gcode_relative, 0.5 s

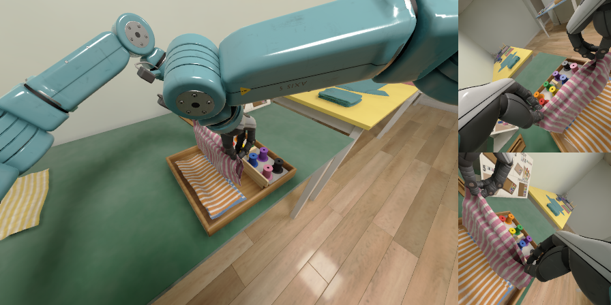R 503 -20 947, 0 1 -100, 74 -67 -1, 0, tips 18 39 124, 22 53 123, 4 47 117. L 654 96 969, 0 0 -100, -47 88 0, 0, tips 17 -42 123, 22 -54 124, 5 -46 117. Base. Head 0 42. Camera 230 -1 1198, 74 0 -67, 0 -100 0

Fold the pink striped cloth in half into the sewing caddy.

M100 (base) 1.5 0.0 -2.4
